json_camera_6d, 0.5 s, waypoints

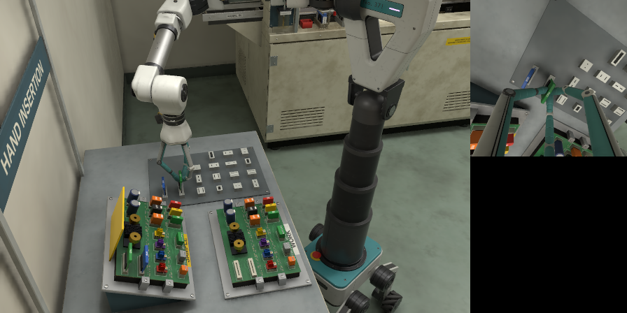R -160 64 1281, 1 79 61, 98 -13 16, 2, tips 0 -7 198, 4 6 195, -5 6 195. Base. Camera 892, -1 -79 -61
{"arm": {"position": [-0.160, 0.064, 1.281], "rotation": [-0.206, -0.598, 0.775, 0.979, -0.134, 0.156], "gripper": 0.002, "thumb": [0.000, -0.007, 0.198], "index": [0.004, 0.006, 0.195], "middle": [-0.005, 0.006, 0.195]}, "base": [0.000, 0.000, 0.000]}

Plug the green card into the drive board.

{"arm": {"position": [-0.071, 0.146, 1.130], "rotation": [-0.205, -0.593, 0.779, 0.975, -0.197, 0.106], "gripper": 0.019, "thumb": [0.000, 0.013, 0.190], "index": [-0.013, -0.012, 0.184], "middle": [0.012, -0.011, 0.185]}, "base": [0.000, 0.000, 0.000]}
